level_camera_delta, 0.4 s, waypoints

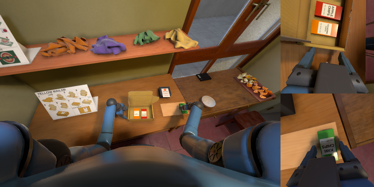R 448 873 413, -2 93 37, 100 0 6, 75. L -134 836 338, 38 93 0, 0 0 -100, 80. Base. Head 0 56. Camera 913, 0 83 56, 100 0 0

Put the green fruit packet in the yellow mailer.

R501512502500500500500 L500500500 B500500500 E501500
